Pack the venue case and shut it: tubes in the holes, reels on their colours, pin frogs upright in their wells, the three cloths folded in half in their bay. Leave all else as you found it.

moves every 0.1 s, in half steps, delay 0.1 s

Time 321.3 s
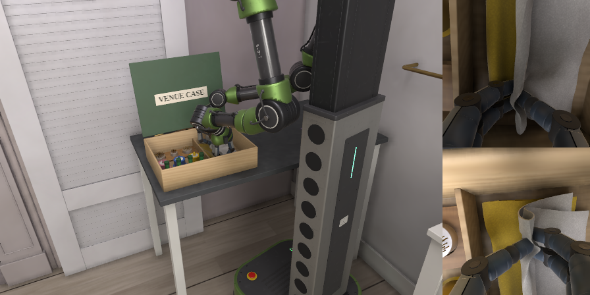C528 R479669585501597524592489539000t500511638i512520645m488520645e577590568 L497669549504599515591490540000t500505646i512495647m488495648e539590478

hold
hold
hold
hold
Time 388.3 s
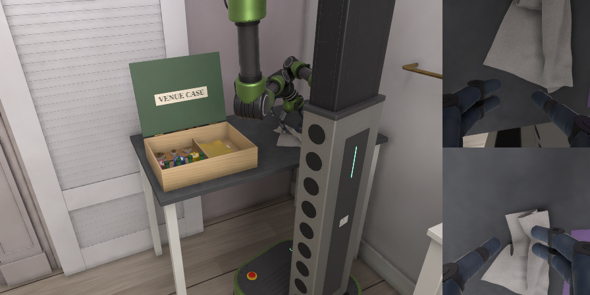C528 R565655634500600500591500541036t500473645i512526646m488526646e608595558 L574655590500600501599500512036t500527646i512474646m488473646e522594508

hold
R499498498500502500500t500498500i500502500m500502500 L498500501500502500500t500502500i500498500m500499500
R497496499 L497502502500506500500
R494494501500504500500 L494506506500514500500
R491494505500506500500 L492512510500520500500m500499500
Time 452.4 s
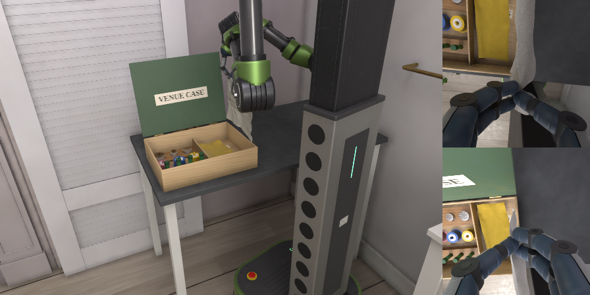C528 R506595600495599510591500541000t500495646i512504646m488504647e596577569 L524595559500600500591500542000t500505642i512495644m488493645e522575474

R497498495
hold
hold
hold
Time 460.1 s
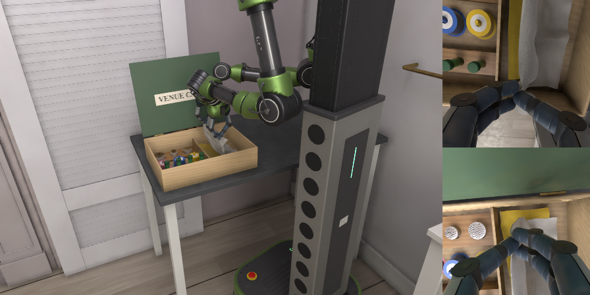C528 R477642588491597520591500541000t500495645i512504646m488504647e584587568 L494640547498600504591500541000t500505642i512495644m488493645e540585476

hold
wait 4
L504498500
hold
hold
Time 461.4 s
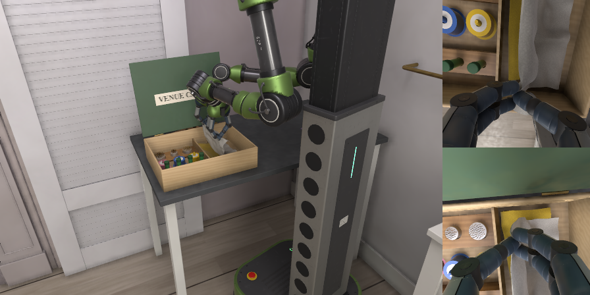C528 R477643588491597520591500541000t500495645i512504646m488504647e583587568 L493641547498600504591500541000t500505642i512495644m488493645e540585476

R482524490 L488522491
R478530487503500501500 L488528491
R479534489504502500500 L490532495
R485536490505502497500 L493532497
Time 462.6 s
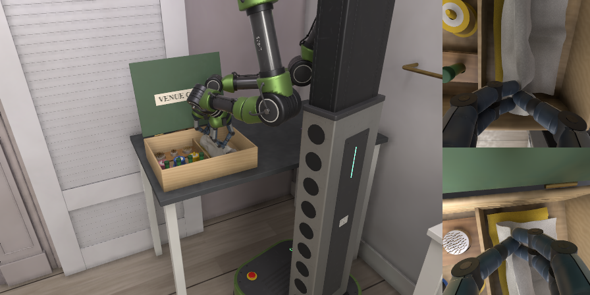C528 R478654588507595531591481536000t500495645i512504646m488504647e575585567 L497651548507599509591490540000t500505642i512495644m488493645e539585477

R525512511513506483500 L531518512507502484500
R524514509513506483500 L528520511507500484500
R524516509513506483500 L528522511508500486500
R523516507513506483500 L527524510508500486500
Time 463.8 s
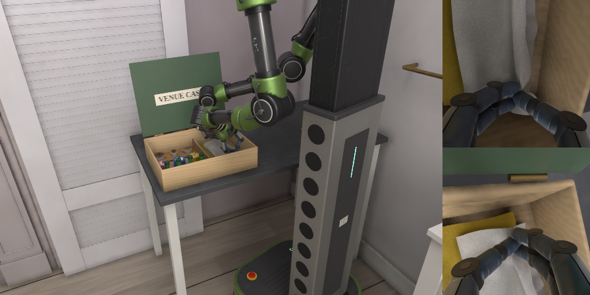C528 R489663593538581546584449520000t500495645i512504646m488504647e564580566 L509663554529594519586466537000t500505642i512495644m488493645e536587480

hold
hold
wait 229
R504500500 L503500501
R505502501 L505502501
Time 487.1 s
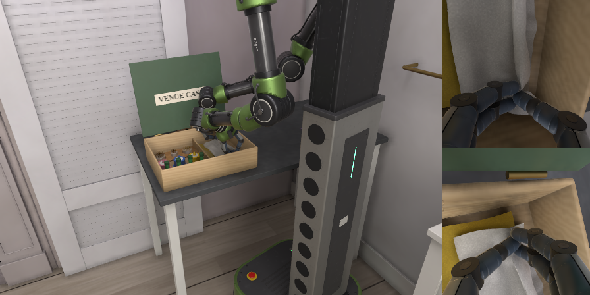C528 R489664593539580546584448519000t500495645i512504646m488504647e563580566 L509664554531593519586464536000t500505642i512495644m488493645e536587481

R511504503 L508504502
R513506506 L511504503
R519510508 L512506504
R519512508 L512508504
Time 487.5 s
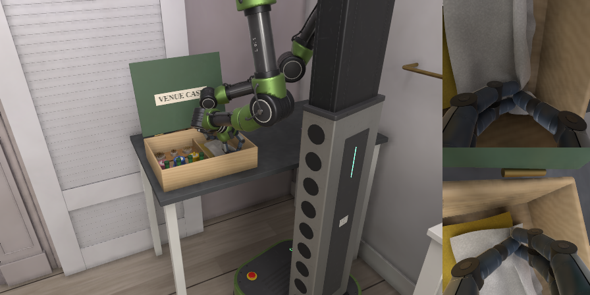C528 R491665594539580546584448519000t500495645i512504646m488504647e564580566 L510664554531593519586464536000t500505642i512495644m488493645e535587481

R519516508 L512512504
R516518507 L512512504
R515518505499498503500 L512514504
R511516503496496509500 L511514503
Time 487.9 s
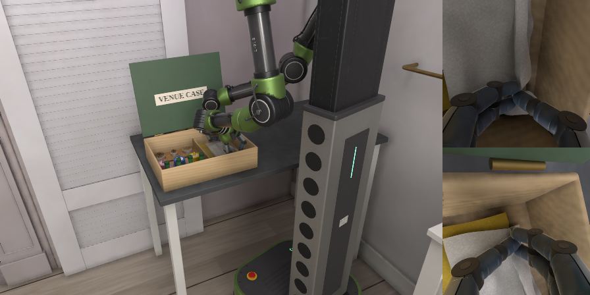C528 R493668595539580546583448519000t500495645i512504646m488504647e566581567 L512666555531593519586464536000t500505642i512495644m488493645e535587480

R508510502494496513500 L510514501
R505506501493494516500 L508514502499500503500
R502502499491494517500 L505510501499500505500
R502500499492494519500 L500506500496500509500
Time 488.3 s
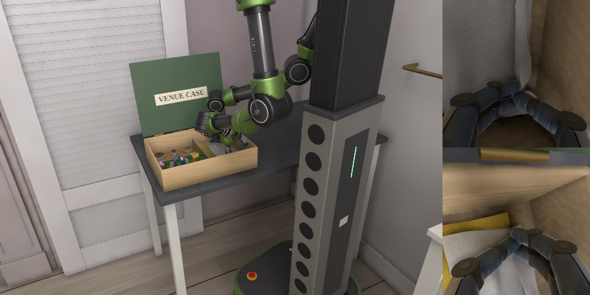C528 R494669595531584544586455523000t500495645i512504646m488504647e571583567 L513669556530593519586465536000t500505642i512495644m488493645e534587480

R499500498494494518500 L498502497495498510500
R500500500495494515500 L496500498495498510500
R499500498496496512500 L498500497
L499500498499500505500
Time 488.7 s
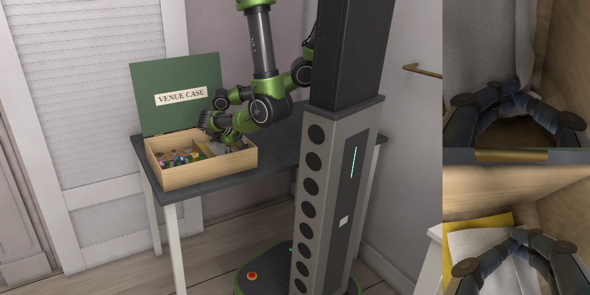C528 R493669595522588542589465528000t500495645i512504646m488504647e578586567 L513670555525595517588471538000t500505642i512495644m488493645e534587479

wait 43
Rm500475485
hold
hold
hold
hold
hold
hold
hold
hold
hold
hold
hold
hold
hold
hold
hold
hold
hold
hold
hold
hold
hold
hold
hold
hold
hold
hold
hold
hold
hold
hold
hold
hold
hold
hold
R502502499498500501500t500527482i500481489m500478487 L502498499498500501500t500481489i500515493m500517492
Rt500512492i500494495m500492494 L501498497t500494496i500504497m500506497
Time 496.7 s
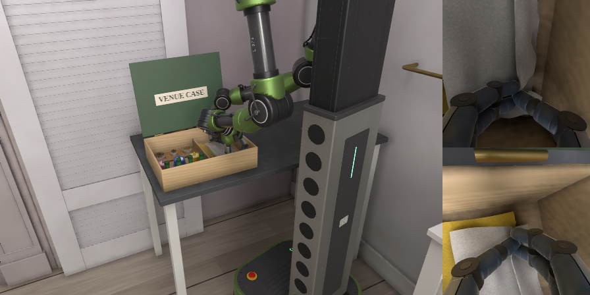C528 R493669595519589541590467529000t500495645i512504646m488503647e579586567 L512670555523596516588472538000t500505642i512495644m488493645e534587478

R502500499498498504500t500493499i500509500m500509499 L501498497499500503500t500508502i500492501m500494501
R502500499499498505500t500486501i500514501m500514500 L499500498499500503500t500514504i500487503m500489502
R500498500498496508500t500484501i500515501m500515500 L499498498498500504500t500516504i500486503m500488502
R499498498498498508500t500489501i500509501m500510501 L499498498498500504500t500509503i500492502m500492502
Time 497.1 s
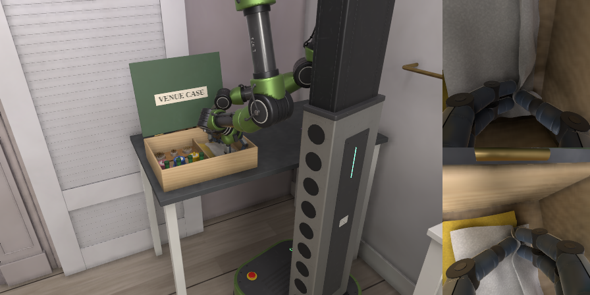C528 R493670595518590540590469530003t500490644i512510646m488510646e580586567 L512670555522596516589473538004t500511643i512489645m488489645e534587478

R499498498497498507500t500497500i500503500m500504500 Lt500503500i500497500m500497500
L501498497499500503500
R502498499m500499500
hold
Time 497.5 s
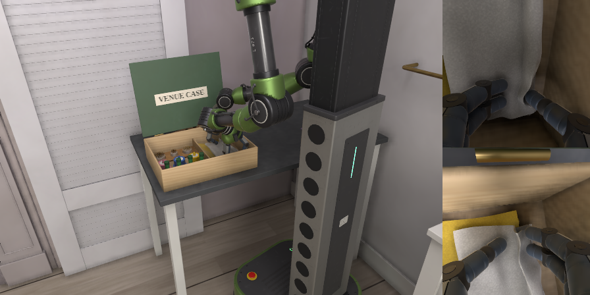C528 R492670595514591539591473531021t500480645i512519646m488519646e582587567 L512669555521597514589475538021t500520645i512482647m488482646e534586477

hold
R501498497499498503500t500495500i500504500m500505500 L499500498t500505500i500495500m500495500
R499498498498498504500t500488500i500511500m500512500 L496500498499500503500t500512500i500488500m500488500
R496498498496498505500 L493498497498500504500i500489500
R493500497496498505500 L492498495t500507500i500493500
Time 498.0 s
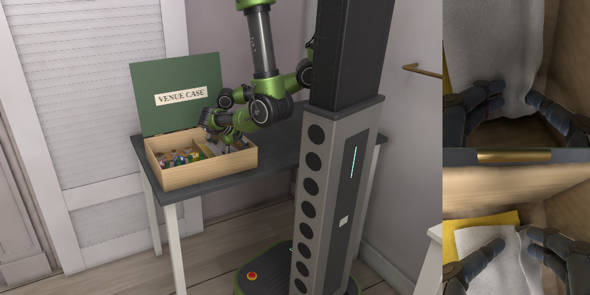C528 R492669594512592538591474532029t500476645i512522646m488522646e583587567 L511669555520597514589476538030t500524645i512477646m488477646e534586477

R492500495496498505500 L491498493496500505500
R494500494496498505500 L491498493497498507500
R494498494496498505500 L492498495
R495498496496498505500 L495498496498500504500
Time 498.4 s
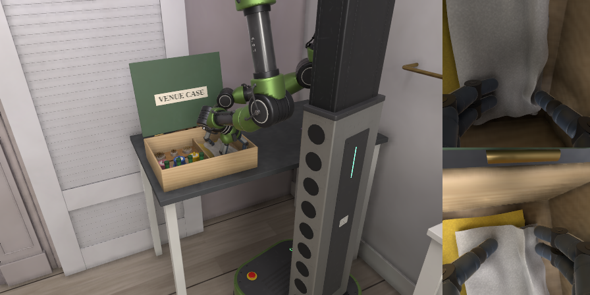C528 R491670594509593536591478534043t500469645i512529646m488530646e583587567 L509669554517598512590479539043t500531645i512470647m488470646e534586477

R499498498496498505500 L498498497496500505500
R503500501495498508500 L500498500495500508500
R505500501493498509500 L502500499494500513500
R505502501491496512500 L503500501491500517500
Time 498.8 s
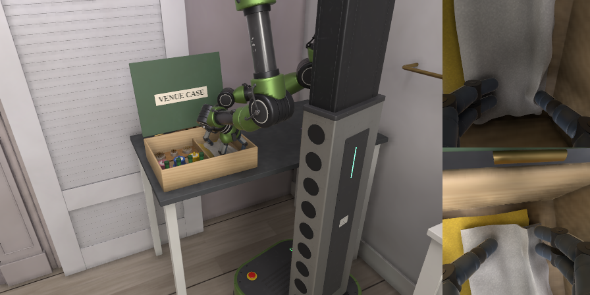C528 R490670593506594534592481535044t500469645i512530646m488530646e584587568 L508669553514598511590483540044t500531645i512470647m488470646e534586477

R504502502489496513500 L502502499488500519500
R507506503489494513500 L503502501488500519500
R505504504493496511500 L502504499490500518500
R504506502495498508500 L503506501493498516500
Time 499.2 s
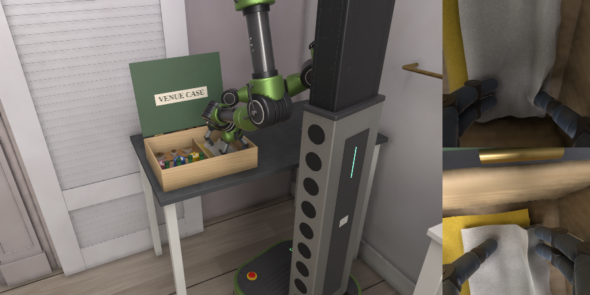C528 R490670594499596529592490538044t500469645i512530646m488530646e588588568 L508670553504600504591494540044t500531645i512470647m488470646e532586474

R502506499 L502508499495498510500
R502506499 L502508499
R502504499 L502506499
L502504499
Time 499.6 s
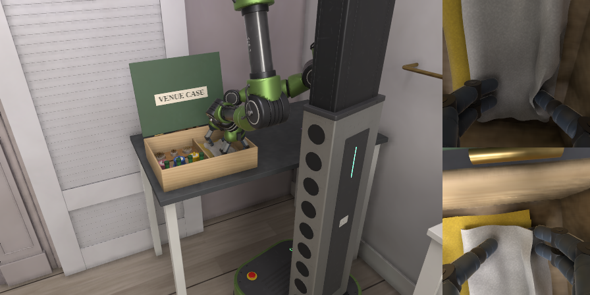C528 R490671594495596527592494539043t500469645i512530646m488530646e589588568 L508671553497600501591502541044t500531645i512470647m488470646e530586473

R503504501
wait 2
Rt500499501
hold
Rm500499501 L500502500
Rt500498501 Lt500500501
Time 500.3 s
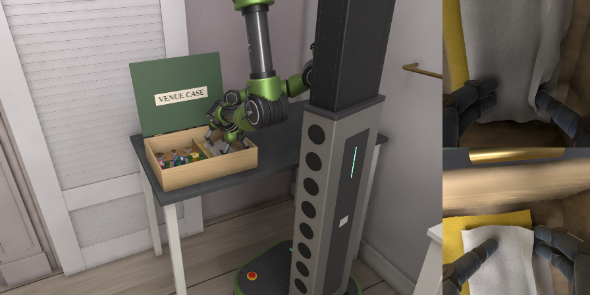C528 R490671594495596526592494539043t500470645i512530646m488530647e589588568 L508671553497600501591502541044t500531645i512470647m488470646e530586473

hold
Rm500499500
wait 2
R500504500500500500500t500490500i500508500m500508499 L499502498t500509500i500491500m500492500
R498504497t500486500i500509500m500511499 L495502496t500511500m500491500
R495504496t500485499i500508500m500512499 L493502497500500500500t500512499i500492500
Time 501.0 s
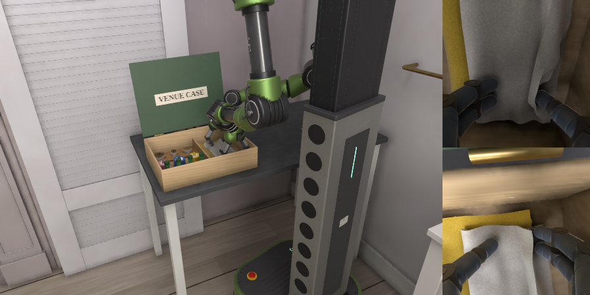C528 R490671594495596526592494539045t500468646i512531646m488531647e589588568 L508671553497600501591502541046t500532646i512469647m488469646e530586473

R495504496t500487500m500507500 L492502495t500509499
R495502496500498500500m500501500 L493500497t500506499
R495502496 L493500497t500504500m500498501
R495502496t500502500i500498500m500498500 L495500496t500501500
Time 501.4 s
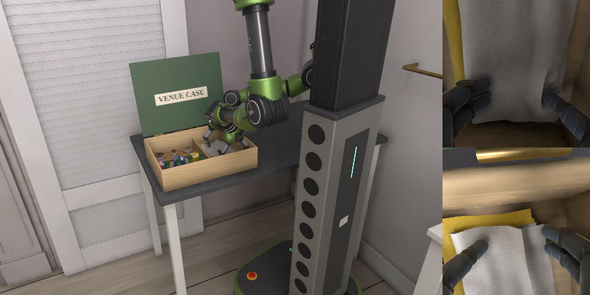C528 R489671594494596526592495540066t500457645i512538646m488541646e588588568 L507672553497600501591502541064t500544645i512462647m488462646e531586474

R495502496t500510500i500494500m500494500 L496500498t500497500i500502500m500502500
Rt500516498i500490499m500490499 Lt500491500i500506500m500506500
Rt500516498i500489499m500490499 L499500498t500486499i500509499m500509499
Rt500510499 Lt500487499i500509499m500509499
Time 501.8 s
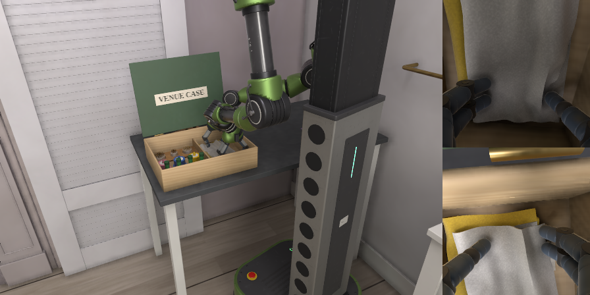C528 R488671593493596526591495540054t500463645i512534646m488536646e587588568 L506672552497600501591502541062t500542645i512463647m488463646e531586474

Rt500505500i500495500m500495500 Li500507499m500508499
Ri500497500 Lt500496500i500505500
Rt500501501 Lm500504500
Rt500500501 Lt500500501
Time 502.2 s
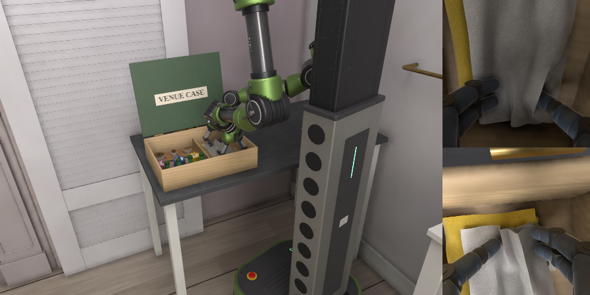C528 R488672593494596526591495540038t500473644i512526646m488529646e587588568 L506672552497600501591502541040t500530644i512472646m488472646e531586474

Rm500499501
R502496499t500499501i500501501 L502496499502500499500i500499501m500500501
R502490499t500497501i500504501m500501501 L502490499t500501501i500497501m500497501
R501480497t500495501i500506501m500502501 L502478499503500498500t500502501i500496501m500496501
R501468497t500496500m500502500 L502466499i500496500m500496500
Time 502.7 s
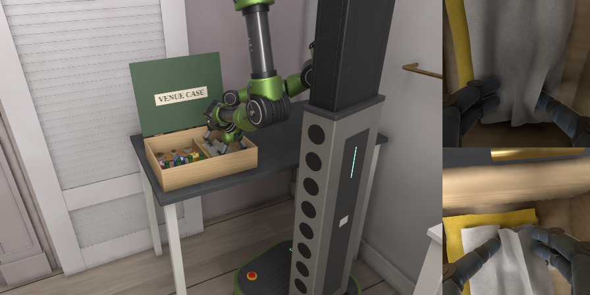C528 R488671593494596526591495540038t500472645i512526646m488529647e588588568 L506671552498600501591502541040t500530645i512473647m488473646e532586474

R500456496 L503456498504500500500t500501500
R497448495 L503448498
R494446494 L501446497503500501500
R494446494 L496446498503500501500
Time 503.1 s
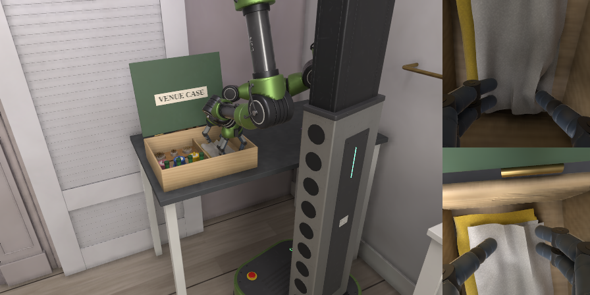C528 R488665593494596526591495540045t500468645i512531647m488530647e589589567 L506665552498600503591500541045t500532646i512469647m488469646e533585472

R493450497 L492450495
R493456497 L492456495
R493466497 L495466496
R496476498 L498478497
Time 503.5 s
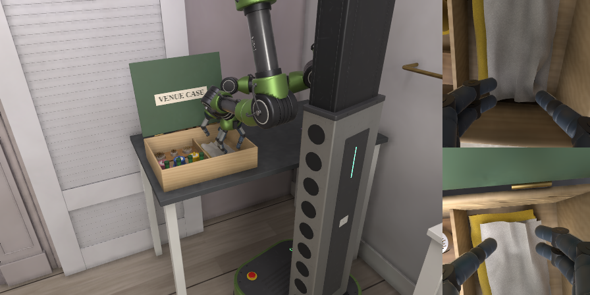C528 R486656592494596526591495540046t500468645i512531647m488531647e590589567 L505656552498600505591500541046t500532646i512469647m488469646e535584470

hold
R502494499
hold
hold
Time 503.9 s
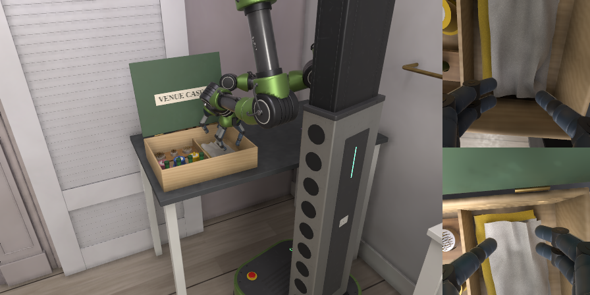C528 R486653592494596526591495540046t500468645i512531647m488531647e589589567 L504653551498600504591500541046t500532646i512469647m488469646e536584470

hold
R502490499498500501500t500502500i500498500m500498500 L503488501t500497500i500502500m500502500
R504478500t500511497i500491498m500492498 L503474501t500488497i500508498m500508498
R510454501495500503500t500503500i500497500m500498500 L508450505t500497499i500502500m500502500
R518436503493500504500t500511497i500491498m500491498 L517432509497500499500t500488497i500510498m500509498
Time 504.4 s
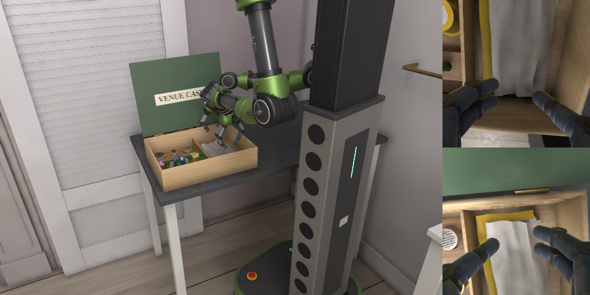C528 R486651592494597525591496540036t500474644i512526646m488527646e590589567 L504651552498600505591500541035t500526644i512473646m488473646e536584470

R538428512491498505500t500497502i500501501m500501501 L541426522t500503501i500500501m500499501
R560434522489494502500 L567436534497498499500i500499501m500499501
R582452535490492499500t500495502i500504501 L591458546497494499500
R595470541492490498500 L604476552499490498500t500503501
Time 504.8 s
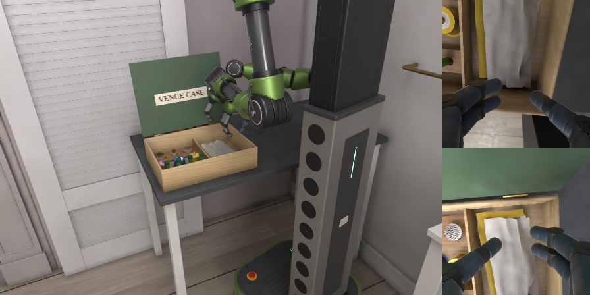C528 R493640594491598520591500542036t500473646i512525647m488526646e596589567 L511639556498600503591501542035t500526645i512474646m488474646e532584468

R602486546493488497500 L610488555499488498500
R603492547495484496500 L613492556499486498500
R601496551491480493500 L612496558499482498500
R593500554490476492500 L608500563501478497500
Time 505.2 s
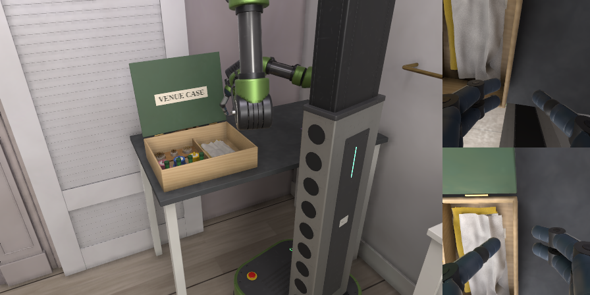C528 R510637602491598515587501549038t500472646i512527647m488527647e606590564 L530637565498600501588501548037t500528645i512473647m488473647e520586469

R578506556489472490500 L600506573501474497500
R562510556488468488500 L592510580500472496500
R545512552488468488500 L579512585500468496500
R531512547488470488500 L567512584501468497500
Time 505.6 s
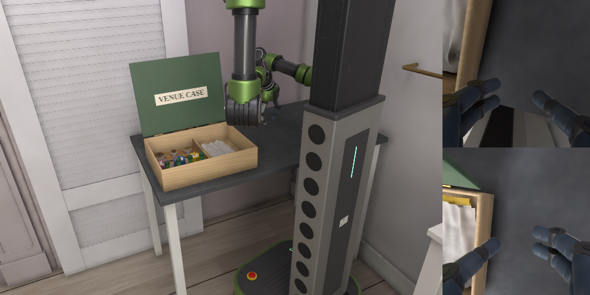C528 R523638611494600507577500563038t500472646i512527647m488527647e607590563 L547638577499600500579501561037t500528645i512473647m488473647e514588481

R520512537491474489500 L552512574502470499500
R512510528495480491500 L541510560502476499500
R509506518496486493500 L529508541502482499500
R506504510498492497500 L517504525
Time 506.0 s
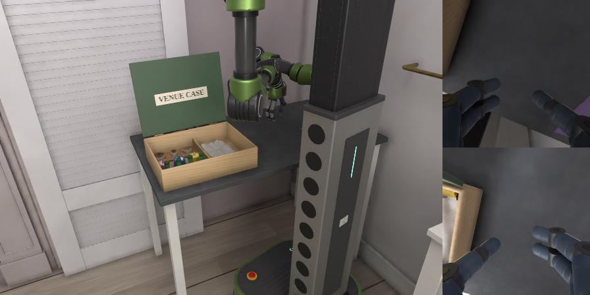C528 R527640617498600501567500574038t500472646i512527647m488527647e601590569 L556640590499600500568501573037t500528645i512473647m488473647e517590494

R502500503499494498500 L509502511500494500500
hold
hold
L501500497
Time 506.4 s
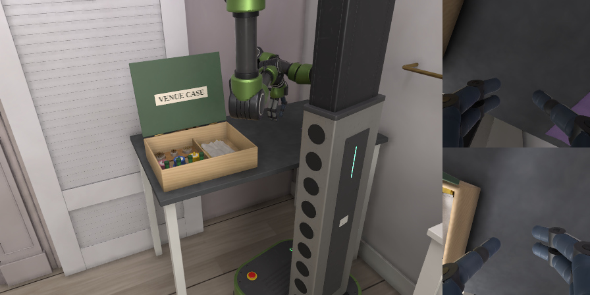C528 R527641618500600500565500576038t500472646i512527647m488527647e600590571 L557640592500600500565500576037t500528645i512473647m488473647e518590498

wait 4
L501498497
hold
hold
B500497496
B498490486
B495479471
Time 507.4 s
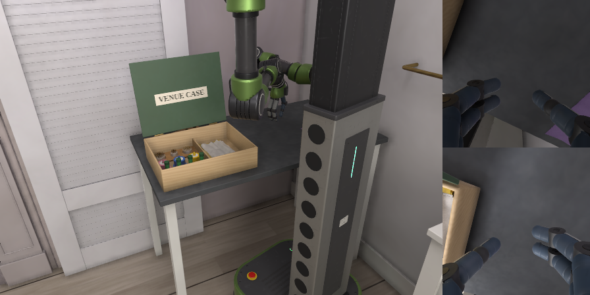C528 R527641619500600500565500576038t500472646i512527647m488527647e600590571 L558640592500600500565500576037t500528645i512473647m488473647e518590498

L505500501 B493467455
B491457442
R511500503 B489450432
B487447426
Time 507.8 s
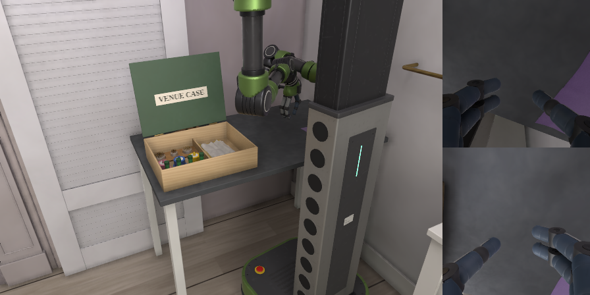C528 R550640628500600501573499568038t500472646i512527647m488527647e617590572 L577640598500600500574500568037t500528645i512473647m488473647e528590510

B486445424
B486447426
B488451431
B490457440
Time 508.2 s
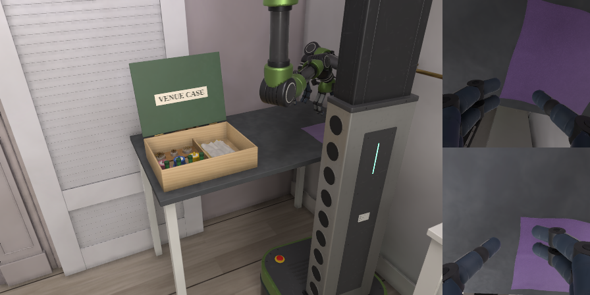C528 R597641639500600500586500551038t500472646i512527647m488527647e650590570 L617641604499600500586501551037t500528645i512473647m488473647e549590527

B492465452
B495476467
B498488483
hold
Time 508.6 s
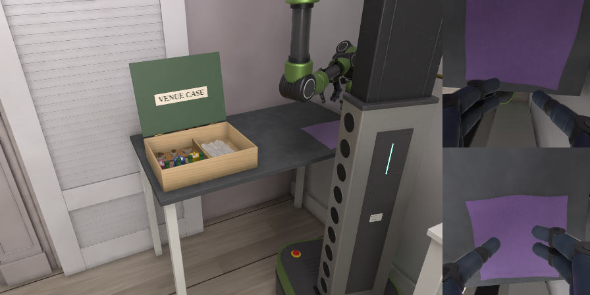C528 R629641640499600500592501538038t500472646i512527647m488527647e671590564 L644641603499600500593501538037t500528645i512473647m488473647e565590536

hold
hold
hold
hold
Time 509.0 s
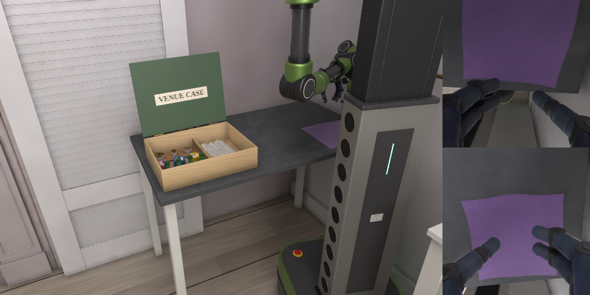C528 R629641640500600500593500538038t500472646i512527647m488527647e672590564 L644640603500600500593500537037t500528645i512473647m488473647e565590537

hold
hold
hold
hold
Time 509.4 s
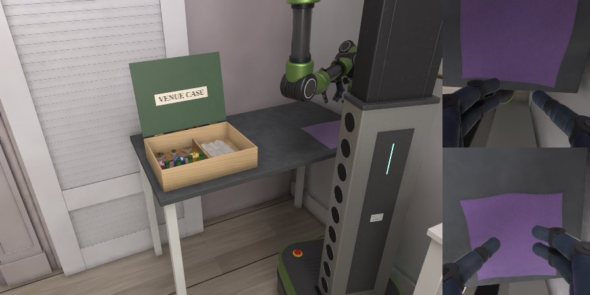C528 R630641640500600500593500538038t500472646i512527647m488527647e672590564 L645640603499600500593501537037t500528645i512473647m488473647e566590537

R496506498t500501500i500499500m500499500 L496506498t500499500i500501500m500501500
R497518495 L495518496
R496538493500502500500 L493538492500502500500
R493558492500504500500 L489558490500504500500
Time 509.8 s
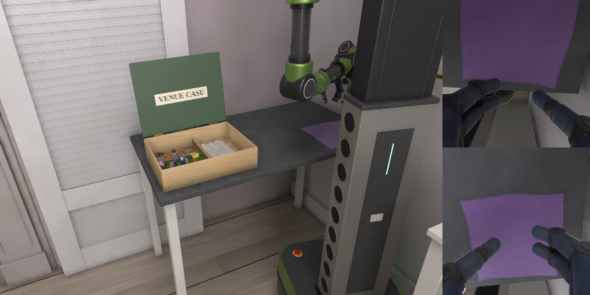C528 R630642640500600500593500538037t500473646i512527647m488526647e672590564 L644642603500600500593500537036t500528645i512474647m488474647e565590537

R493576492 L488576491
R491588493500504500500 L485588490500504500500
R493590492500504500500 L488592491
R494588494 L491588493
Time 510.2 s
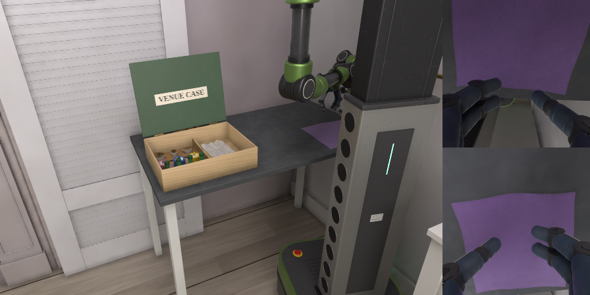C528 R629654639500600500593500536036t500473646i512526647m488526647e672590564 L643653601499600500594501535036t500527645i512474647m488474647e564590536

R497578495 L495578496501502497500
R499568498 L498568497
R499554498 L498556497
R499542498 L499544498
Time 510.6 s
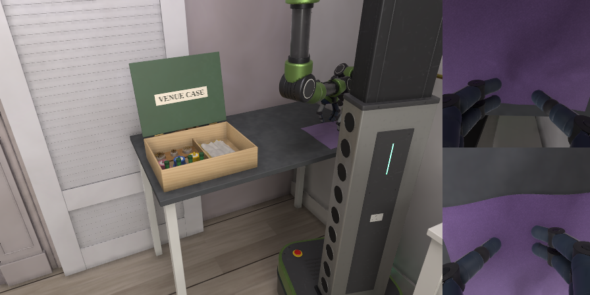C528 R628668638500600500594500534036t500473646i512526647m488526647e671589566 L641668601500600500594500534036t500527645i512474647m488474647e565590537

R501530497 L500530500
R501518497 L502518499
L501508497
R501504497
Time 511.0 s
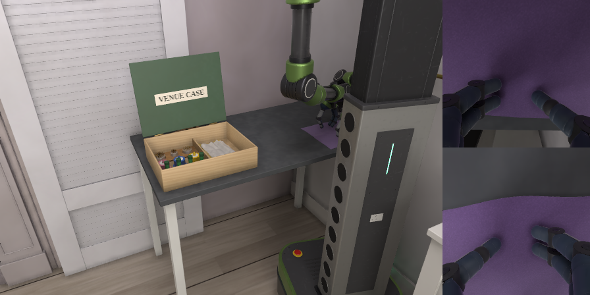C528 R628674638500600500594500534036t500473646i512526647m488526647e671589567 L641674601500600500594500534036t500527645i512474647m488474647e566590538

hold
hold
Rt500504500i500496500m500496500 Lt500496500i500504500m500504500
Rt500511500i500488500m500488500 Lt500488500i500512500m500511500
Rt500512497i500491498m500491498 Lt500489497i500509498m500509498
